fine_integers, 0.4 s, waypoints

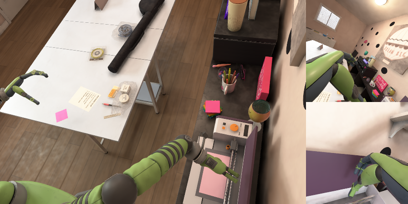R 461 -812 237, 10 -48 -87, -51 -78 37, 51, tips 15 8 146, 23 73 144, 6 74 143. L 547 79 498, 21 -89 -39, -96 -12 -24, 118, tips 15 27 141, 23 -110 144, 6 -110 144. Camera 136 -763 1326, 46 30 -84, 30 -94 -17
46097,-81219,23714,25801,-6823,3091,5082,1506,773,14596,2346,7333,14362,586,7378,14335,54667,7876,49826,15539,-16080,12672,11810,1511,2746,14094,2315,-11017,14383,613,-11026,14370

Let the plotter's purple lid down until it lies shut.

45852,-87084,30284,26490,-3151,2096,5066,1518,762,14598,2344,7271,14372,593,7385,14333,54671,7903,49820,15543,-16067,12688,11810,1511,2746,14094,2315,-11017,14383,613,-11026,14370
